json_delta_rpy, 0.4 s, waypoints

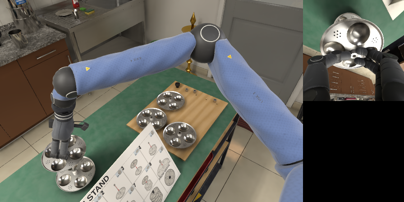R 781 270 201, 4 31 -95, -84 53 14, 9, tips 0 -18 159, 15 14 160, -15 13 160. Base. Camera 175 240 894, 62 -40 -68, -58 -81 -4

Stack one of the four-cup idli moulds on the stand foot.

{"arm": {"position": {"x": 0.4, "y": 0.1, "z": -64.4}, "rotation": {"roll": 0.1, "pitch": 0.1, "yaw": 0.0}, "grip": 0.00, "thumb": {"thumb_x": 0.0, "thumb_y": 13.6, "thumb_z": -8.6}, "index": {"index_x": 0.0, "index_y": -15.8, "index_z": -10.7}, "middle": {"middle_x": 0.0, "middle_y": -8.8, "middle_z": -4.4}}, "base": {"forward": 0.0, "left": 0.1, "turn_left": 0.0}}
